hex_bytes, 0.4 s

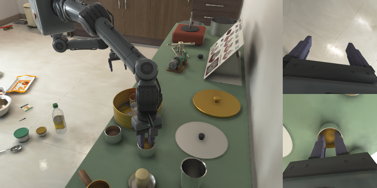R 18 632 611, 0 100 -1, -92 0 -40, 27. L -167 816 1533, 12 99 -11, -99 12 -6, 94. Base. Camera 1352, 0 56 83, 100 0 0

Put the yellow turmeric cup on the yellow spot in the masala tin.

8048007D7800800800A55800800800800800800000800800800
